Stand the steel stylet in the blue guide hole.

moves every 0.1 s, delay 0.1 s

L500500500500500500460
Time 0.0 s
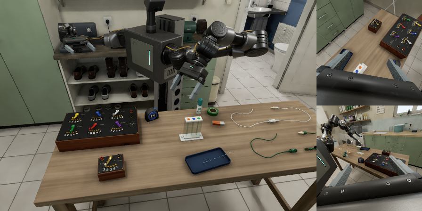C536 R402592499568519429430488429110e349615601 L524608417450573453443513581110e615572470

L503500499500500500460
L507501497500501501460
L515503494500502502460
L523505491500503502460
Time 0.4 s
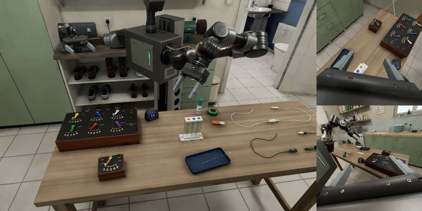C536 R402592499568519429430488429110e348615601 L526609416449573454444513582080e616574471

L532507487501504503460
L540509484501505504472
L546510482500506504500
L548510481500506504500
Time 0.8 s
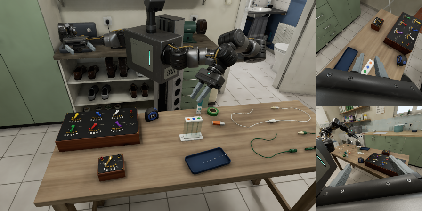C536 R402592499568519429430488429110e348615601 L540612410443570458449509585030e621585479

L548510481501506504500
L547511481501506504500
L548511481500506504500
L548510481500506504500
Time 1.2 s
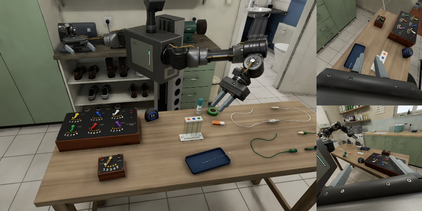C536 R402592499568519429430488430110e348615601 L561617402434567465457504590030e623589485

L547510481501506503500
L546511481501506503500
L541515482500505503500
L533519485500505503500
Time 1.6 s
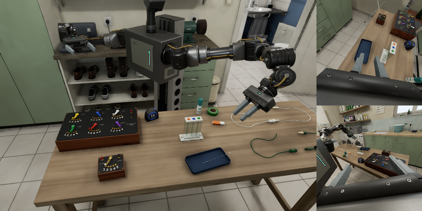C536 R402592499568519429430488430110e349615601 L581621394427563472465501594030e621583480

L523524488500504502500
L512530491500502501500
L503535494
L497537497
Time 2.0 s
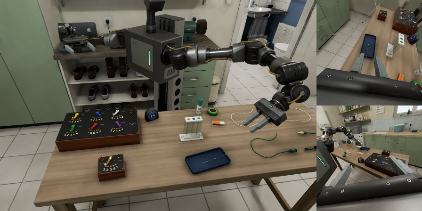C536 R402592499568519429430488429110e348615601 L590633389424560475469500595030e618581471

L494539498e503528496
L493539498
L493536498
L495529499
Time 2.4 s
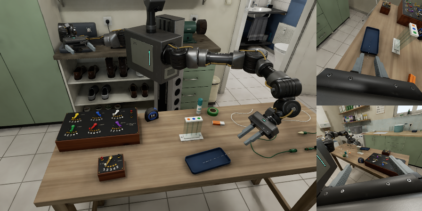C536 R402592499568519429430488429110e348615601 L587649388424560475469500595030e619592469

L496521500
L497513500
L499507499
hold
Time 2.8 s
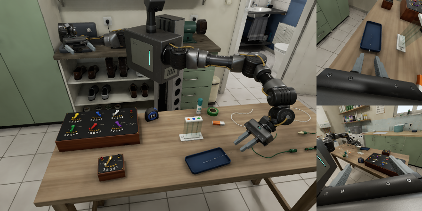C536 R402592499568519429430488429110e349615601 L586657388424560475469500595030e619598468

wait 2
L500500501
L500500501500500500482
L499501500
L496503499
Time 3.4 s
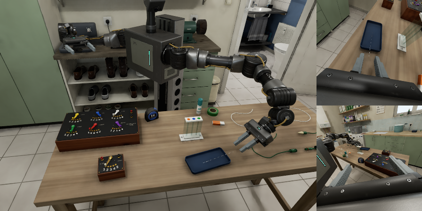C536 R402592499568519429430488429110e349615601 L586658388424560475469500595030e619598468

L492506498
L489508497
L488509496
L489508497
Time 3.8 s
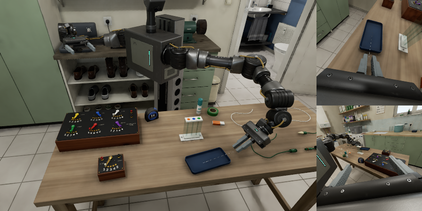C536 R402592499568519429430488429110e348615601 L583660387424560475469500595012e619600467

L491507497
L492506498
L493505498
L496503499
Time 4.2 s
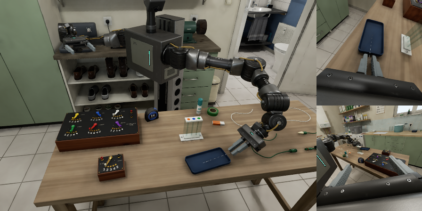C536 R402592499568519429430488429110e348615601 L578663385424560475469500595012e619603467

L498502499
hold
hold
L500499500500500500488
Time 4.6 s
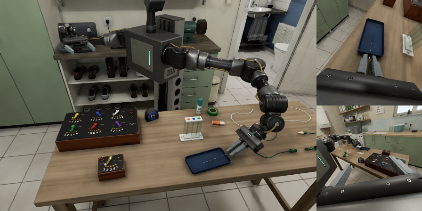C536 R402592499568519429430488429110e348615601 L577664385424560475469500595012e618604466

hold
hold
hold
hold
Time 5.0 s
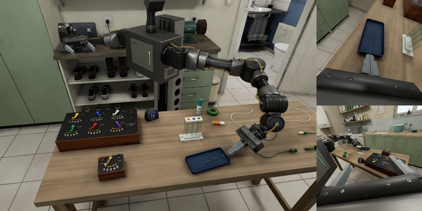C536 R402592499568519429430488429110e349615601 L577664385424560475469500595000e618604466

L500498501
L500495501
L500491500
L500487500
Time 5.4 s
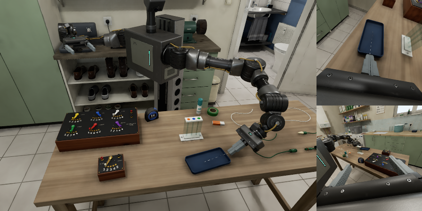C536 R402592499568519429430488429110e348615601 L577663385424560475469500595000e619603466

L500489500
hold
L500499500
hold
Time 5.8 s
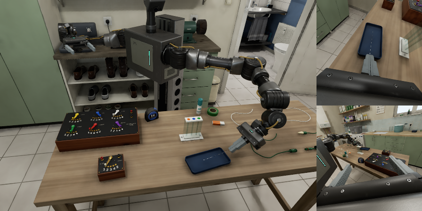C536 R402592499568519429430488429110e348615601 L577659385424560475469500595000e619601467

hold
R500498500 L500498501
R500494500e500495500 L500494501e500498500
R500489500e500489500 L500489500e500492499
R500484501e500484501 L500484500e499485498
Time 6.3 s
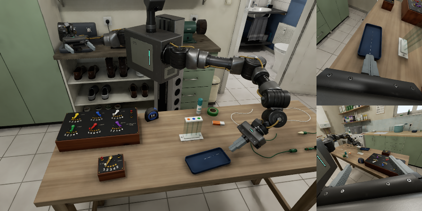C536 R402590499568519429430488430110e348614601 L577658385424560475469500595000e619601467

R500480501e500479501 L500479500e500479499
R500475500e500475500 L499474500e500475500
R500471500e499473499 L500471500e500473500
R500473500e499475498 L500473500e500475500
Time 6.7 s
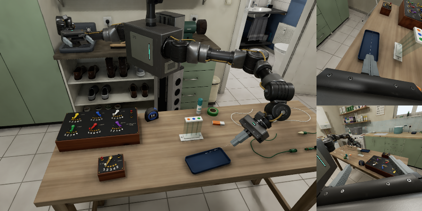C536 R402581499568519429430488429110e349605601 L577648385424560475469500595000e619593467

R500475500e500476499 L500475500e500476500
R500477500e500477500 L500476500e500477500
R500477500e500477500 L500477501e500477500
R500478501e500478500 L500478501e500477500
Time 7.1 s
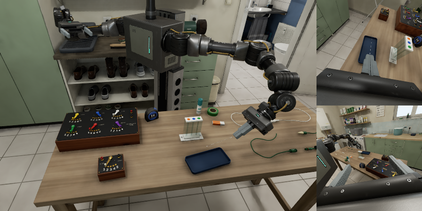C536 R402570499568519429430488429110e348595601 L577637385424560475469500595000e619582467

R500476500e500476500 L500476500e500476500
R500477500e500477500 L500477500e500477499
R500477500e500477500 L500478500e500477499
R500477500e500477500 L500477500e500477499
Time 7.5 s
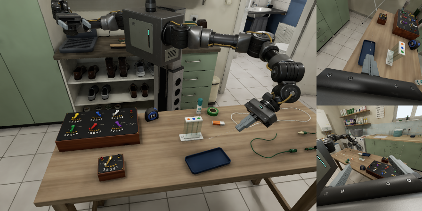C536 R402560499568519429430488429110e348585601 L577627385424560475469500595000e619572467

R500477500e500477500 L500476500e500477500
R500477501e500477500 L500476500e500477500
R500477501e500477500 L500477500e500477500
R500478500e500478500 L500478500e500478500
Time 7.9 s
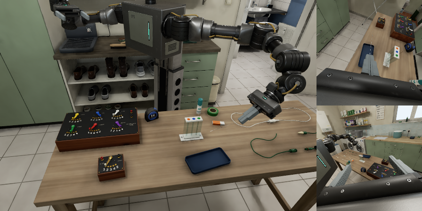C536 R402550499568519429430488429110e348575601 L577617385424560475469500595000e619562467

R500479500e500479500 L499479501e500479500
R499481500e500480501 L499481500e500480500
R499485500e500482502 L500485500e500482499
R500490500e500488501 L500489500e500487499
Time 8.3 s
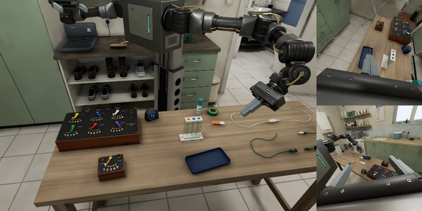C536 R402541499568519429430488429110e348566601 L577609385424560475469500595000e619553467

R500494500
hold
R500499500 L500499500
hold
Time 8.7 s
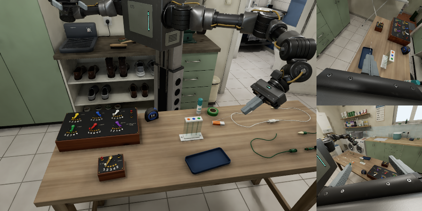C536 R402540499568519429430488429110e348563601 L577607385424560475469500595000e619550467

hold
L498499502501501498500
L496499503501501495500
L492499505501502491500
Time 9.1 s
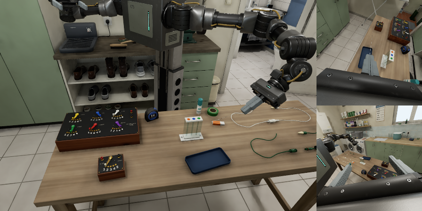C536 R402539499568519429430488429110e348563601 L577607386425562476470500595000e619549467

L489499508501503488500
L486499510502504485500
L484498510502504483500
L483498511502505482500
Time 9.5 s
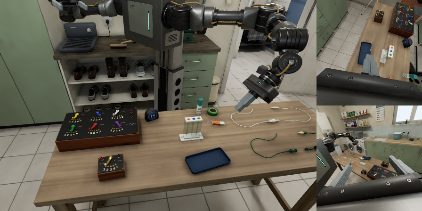C536 R402539499568519429430488429110e348563601 L572607389438576481475504597000e618544466

L484498511502505482500
L484498511502505482500e492490485
L484497511502505482500e490490482
L485496510502505482500e487483480
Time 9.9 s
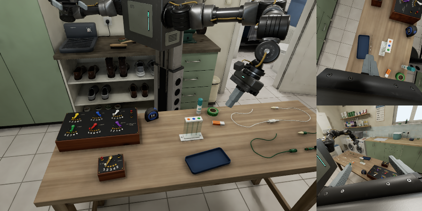C536 R402539499568519429430488429110e348563601 L565606394459590486483507598000e616538462

L485497511502504481500e483476478
L485497511502504482500e480476476
L484496511502505482500e478481473
L484496510502505482500e474485469
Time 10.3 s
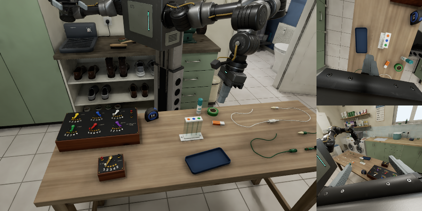C536 R402539499568519429430488430110e348563601 L559604398484598490492509599000e609529453

L486496510502504482500e471488468
L487497509502504484500e470486471
L489497508502504486500e470480477
L490496507502503487500e467474480
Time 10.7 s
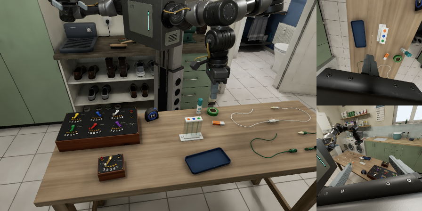C536 R402540499568519429430488430110e348563601 L553603402508599493500507600000e597523441

L489495508502503486500e459467480
L488495508502504486500e453461483
L486495509502504485500e442459484
L485495510502504484500e433462485
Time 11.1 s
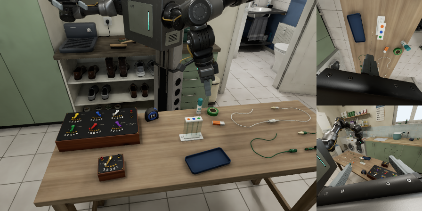C536 R402539499568519429430488430110e349563601 L548601405528596494506504600000e580509433

L485498511502504485500e432469488
L487501513502504487500e439479491
L492506513501503492500e457490494
L496510512501501496500
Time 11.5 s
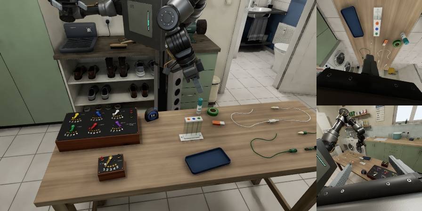C536 R402540499568519429430488430110e348563601 L542600410548587494513500599000e552496428

L499511509500500499500
L500510505500500500500
L500507503
L499504501
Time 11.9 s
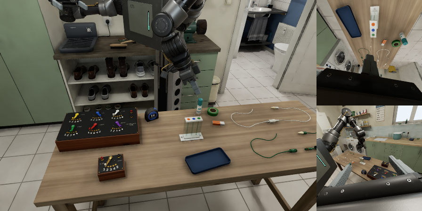C536 R402539499568519429430488429110e348563601 L542605414550586494513500599000e545497425

hold
hold
hold
hold
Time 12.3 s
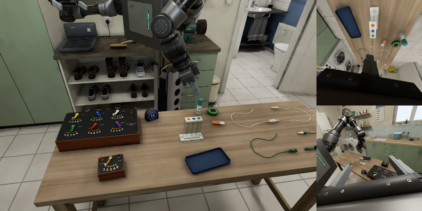C536 R402539499568519429430488429110e348563601 L541605414550587494513500599000e544498425

L501501500
L500503500
L500503501
L500503500
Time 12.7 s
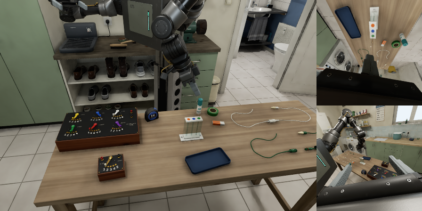C536 R402539499568519429430488429110e348563601 L542606414550587494513500599000e544498425

L500503500
L500504500
L500504500
L500505500
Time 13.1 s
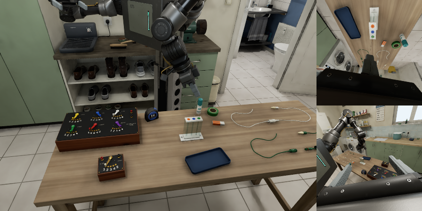C536 R402539499568519429430488429110e348563601 L542608414550587494513500599000e544499424

L500504500
hold
hold
L500502501
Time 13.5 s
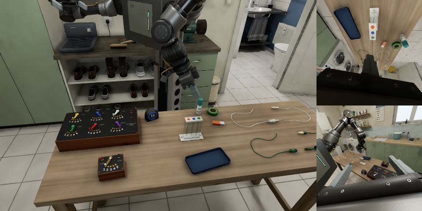C536 R402539499568519429430488429110e348563601 L542609414550587494513500599000e543500423

L500506501
L500512500
L500517500
L500522500
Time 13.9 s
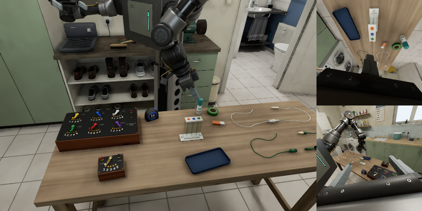C536 R402539499568519429430488430110e348563601 L542613414550586494513500599000e543502422

L500524500
L500526500
L500526500
L500524500
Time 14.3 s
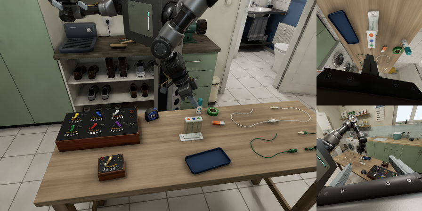C536 R402539499568519429430488430110e348563601 L542623414550586494513499599000e539510417

L499522500500500500500
L500517501
L500512501
L500507500
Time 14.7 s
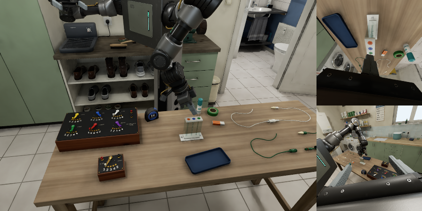C536 R402540499568519429430488429110e348563601 L541632414550586494513499599000e535518414

L500504500
hold
hold
hold
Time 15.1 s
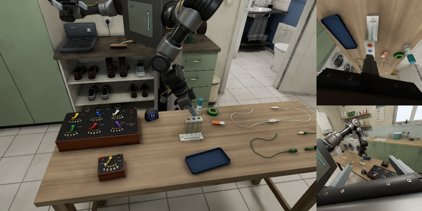C536 R402539499568519429430488429110e348563601 L541633414550586494513500599000e534519413

L500500500500500500540
L500500500500500500540
L500500500500500500540
L500500500500500500540
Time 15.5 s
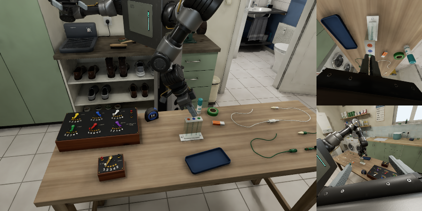C536 R402539499568519429430488429110e348563601 L541633414550586494513500599013e534519413

L500500500500500500540
L500499501500500500540
L500499501500500500531
L500500500
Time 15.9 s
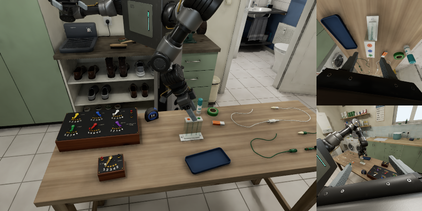C536 R402539499568519429430488429110e348563601 L541633414550586494513500599071e534519413

hold
hold
L499497500
L498493501
L495487501
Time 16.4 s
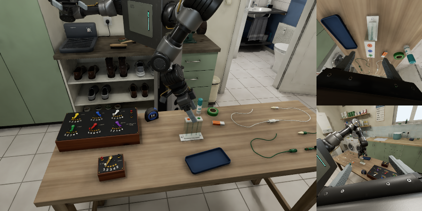C536 R402539499568519429430488429110e348563601 L541633414550586494513499599080e534519413

L491479501
L488470502
L485462502
L484459502
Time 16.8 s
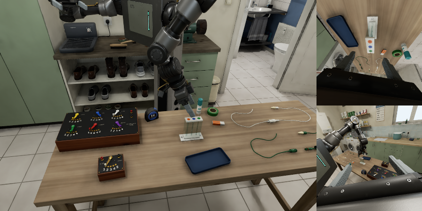C536 R402539499568519429430488429110e348563601 L538624414550586494513500599080e534512416

L483457502
L485462502
L489473501
L494485500
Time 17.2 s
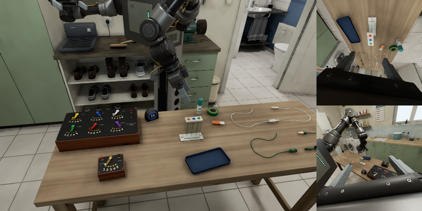C536 R402539499568519429430488429110e348563601 L531607415550587494513500599080e533498423

L498495500
hold
hold
hold
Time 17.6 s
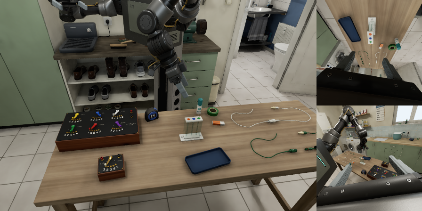C536 R402539499568519429430488429110e348563601 L529603416550586494513500599080e533495425

hold
hold
hold
hold
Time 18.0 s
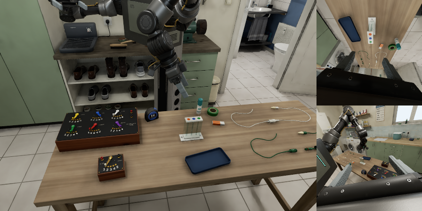C536 R402539499568519429430488429110e348563601 L529603416550586494513500599080e533495425

hold
hold
hold
hold
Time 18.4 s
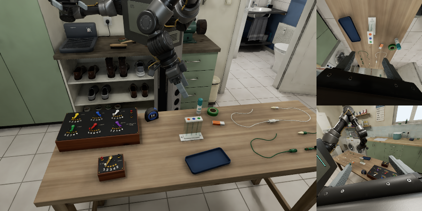C536 R402539499568519429430488429110e348563601 L529603416550586494513500599080e533495425

hold
hold
hold
hold
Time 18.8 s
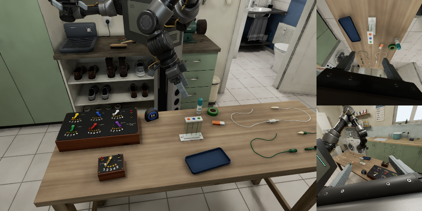C536 R402539499568519429430488429110e348563601 L529603416550586494513500599080e533495425

done
